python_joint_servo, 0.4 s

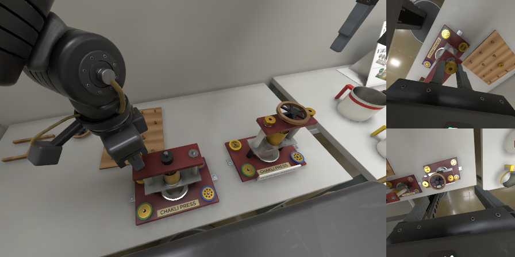R joints -1 147 20 108 -80 58 124, 357 -428 409, 0 0 -100, 0 -100 0, 110. L joints 133 11 -91 135 -62 34 155, 307 64 242, 0 0 -100, 92 39 0, 27. Torso joints 667. Base. Camera 124 -19 537, 61 -15 -78, -24 -97 0
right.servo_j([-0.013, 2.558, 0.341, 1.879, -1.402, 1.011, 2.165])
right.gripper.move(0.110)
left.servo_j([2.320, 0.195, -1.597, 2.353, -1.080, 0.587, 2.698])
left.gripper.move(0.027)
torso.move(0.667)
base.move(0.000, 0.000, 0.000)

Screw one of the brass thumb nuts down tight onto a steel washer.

left.servo_j([2.286, 0.179, -1.613, 2.373, -1.079, 0.535, 2.715])
left.gripper.move(0.021)
